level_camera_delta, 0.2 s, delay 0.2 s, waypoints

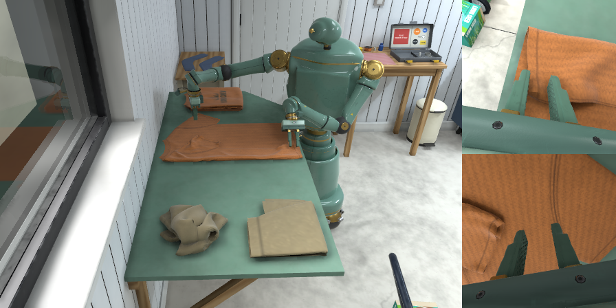R -189 947 1799, -1 100 0, -20 0 98, 32. L 314 1010 1617, 2 69 -72, -100 0 -3, 25. Base. Camera 1039, 0 55 83, 100 0 0

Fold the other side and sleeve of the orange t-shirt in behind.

R500500500500499501500 L499500500500500500500 B491497500
